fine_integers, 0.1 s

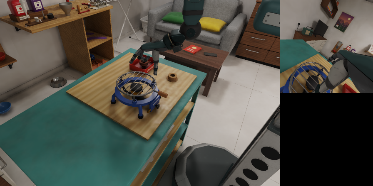R 448 297 212, 12 29 -95, 91 35 23, 71, tips 15 -12 123, 16 105 124, 6 44 73. Camera 9 757 605, 54 -54 -65, -70 -71 2
44782,29655,21244,-16848,-25374,-4844,7087,1539,-1156,12318,1560,10506,12366,640,4356,7316

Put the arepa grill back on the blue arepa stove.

43241,28654,23049,-15974,-27184,-5559,7163,1552,-1195,12353,1569,10535,12355,641,4367,7317
